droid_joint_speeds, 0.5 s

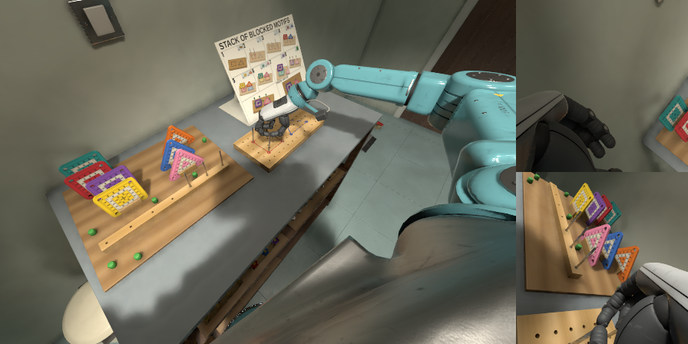R joints 73 70 -74 91 112 -48 -49, 526 -329 96, 7 9 -99, 55 83 11, 0, tips 18 37 106, 19 53 107, 7 43 67. L joints 88 40 -29 98 55 -115 30, 548 301 382, 0 0 -100, -100 0 0, 23, tips 15 -28 124, 24 -65 125, 6 -65 125. Torso joints 258. Base. Head -33 52. Camera 151 -41 525, 51 -34 -79, -55 -83 0

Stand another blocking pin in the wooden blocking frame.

[-0.05, -0.02, 0.00, -0.03, 0.01, 0.04, -0.05, 1.00, 0.000, 0.000, 0.000, 0.000, 0.000, 0.000, 0.000, 0.000, 0.000, 0.00, 0.00, 0.00, 0.00, 0.00, 0.00, 0.00, 0.76, 0.000, 0.000, 0.000, 0.000, 0.000, 0.000, 0.000, 0.000, 0.000, 0.000, 0.000, 0.000, 0.000, 0.00, 0.00]
